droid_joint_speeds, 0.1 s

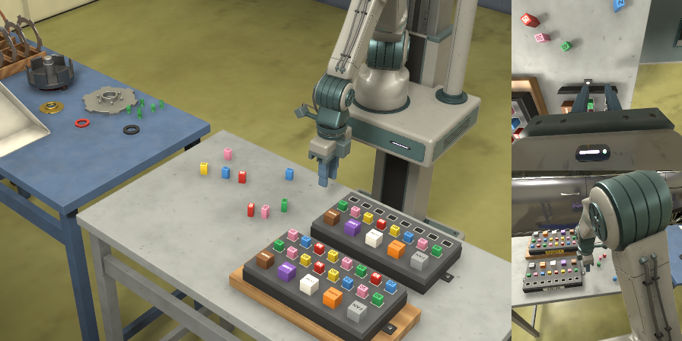R joints -27 26 -15 114 9 41 95, 499 117 94, 0 -1 -100, -100 -3 0, 29. Torso joints 426. Camera 1736 888 1107, -65 -51 -57, -62 78 0

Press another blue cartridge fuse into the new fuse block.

[0.51, -0.19, 0.03, 0.39, -0.01, -0.19, -0.85, 0.73, 0.000]
